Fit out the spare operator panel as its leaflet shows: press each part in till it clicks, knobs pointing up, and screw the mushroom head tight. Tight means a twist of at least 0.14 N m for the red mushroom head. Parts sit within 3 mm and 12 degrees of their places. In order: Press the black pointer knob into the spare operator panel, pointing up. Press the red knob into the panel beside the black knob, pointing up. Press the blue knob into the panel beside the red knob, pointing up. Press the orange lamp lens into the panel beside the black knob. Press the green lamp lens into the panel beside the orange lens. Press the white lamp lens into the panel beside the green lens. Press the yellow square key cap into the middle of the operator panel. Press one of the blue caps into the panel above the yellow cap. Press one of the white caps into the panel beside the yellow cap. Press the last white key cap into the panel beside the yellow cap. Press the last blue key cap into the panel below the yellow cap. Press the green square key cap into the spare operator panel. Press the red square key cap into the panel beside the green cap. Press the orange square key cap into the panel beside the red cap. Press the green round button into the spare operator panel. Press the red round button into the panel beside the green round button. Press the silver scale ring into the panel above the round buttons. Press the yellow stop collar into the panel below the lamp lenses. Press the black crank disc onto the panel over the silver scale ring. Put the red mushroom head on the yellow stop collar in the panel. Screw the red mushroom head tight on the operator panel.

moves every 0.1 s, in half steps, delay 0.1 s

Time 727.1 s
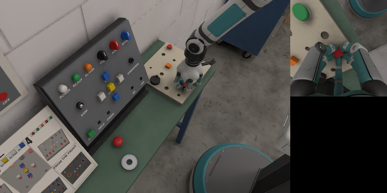C556 R552705405500600500442500418023t500481647i518494647m511516647r489516647l482494647e599556378

Rt500516491i480506487m487482487r513481486l520506487
Rr512483488
Rm490483488
Rm490484489r510484489
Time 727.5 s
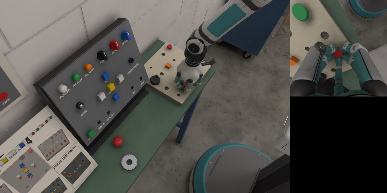C556 R552705405500600500442500418019t500482646i516495646m509514646r491514646l484495645e599556378

hold
R502496501
R502478499
R501456496
R493436488
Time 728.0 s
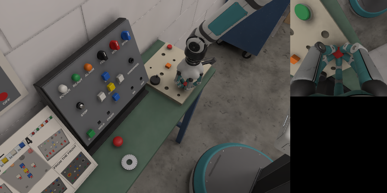C556 R552702404500600500442500418019t500482646i516495645m509514646r491514646l484495645e600555378

R484424475m491483489r509483489l519505489
R472422457
R464426444
R457432438501500502500
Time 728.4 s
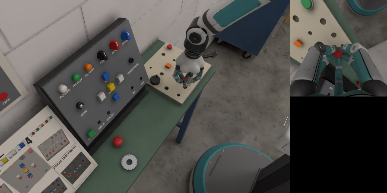C556 R547686397500600500442500418019t500482646i516495645m509514646r491514646l483495646e607547370

R454438435503500505500
R451444430509500513500
R449450430514500523500
R451456428517500528500i481504489m492483490l519504489
